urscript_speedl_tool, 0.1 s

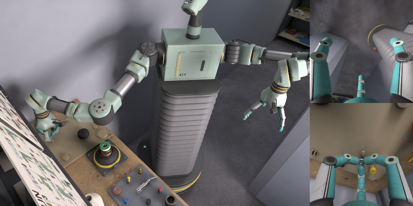R -469 901 670, -4 100 -4, -69 -6 -73, 11, tips 0 -14 132, 12 6 133, -12 7 133. L 492 667 637, 0 100 0, -99 0 -13, 142, tips 0 82 147, 71 -41 147, -71 -41 147. Base. Camera 929, 4 69 72, 100 -5 0

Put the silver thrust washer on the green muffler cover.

speedl(in_tool([0.201, -0.095, -0.074, 0.00, 0.00, 0.00]), a=5) # right
rq_move(255) # right
set_thumb([0.000, 0.000, 0.000]) # right
set_index([0.000, 0.000, 0.000]) # right
set_middle([0.000, 0.000, 0.000]) # right
speedl(in_tool([0.000, 0.000, 0.000, 0.00, 0.00, 0.00]), a=5) # left
rq_move(0) # left
set_thumb([0.000, 0.000, 0.000]) # left
set_index([0.000, 0.000, 0.000]) # left
set_middle([0.000, 0.000, 0.000]) # left
set_base([0.000, 0.000, 0.00])
